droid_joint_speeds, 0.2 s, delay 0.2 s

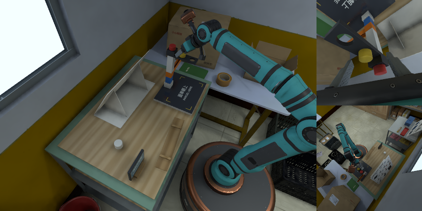R joints 28 -18 105 1 58 -1, 533 -247 332, 51 -25 -82, 46 89 1, 78. Base. Camera 297 618 959, 25 -58 -78, -90 -43 4

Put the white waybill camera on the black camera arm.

[-0.44, -0.09, 0.18, 0.02, -0.05, -0.06, 0.29, 0.000, 0.000, 0.00]
